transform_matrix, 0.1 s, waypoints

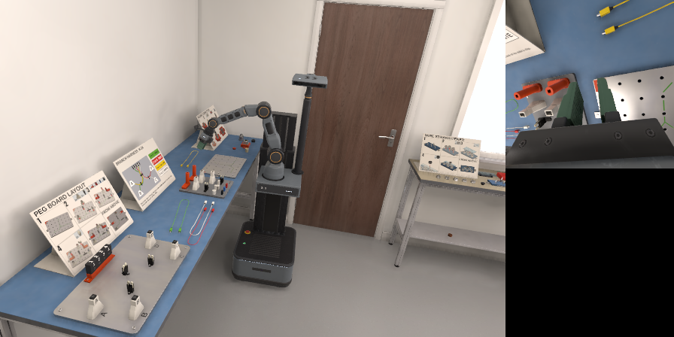R 140 -500 178, 14 -42 -90, -97 11 -20, 24. Base. Camera 2185 116 987, -91 -11 -41, -15 99 7
matrix: -0.184 -0.973 0.141 0.140 -0.901 0.109 -0.419 -0.500 0.393 -0.204 -0.897 0.178; gripper: 0.024
base: 0.000 0.000 0.000

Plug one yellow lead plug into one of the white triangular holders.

matrix: 0.373 -0.872 0.316 0.084 -0.819 -0.470 -0.330 -0.562 0.436 -0.136 -0.889 0.149
base: 0.000 0.000 0.001
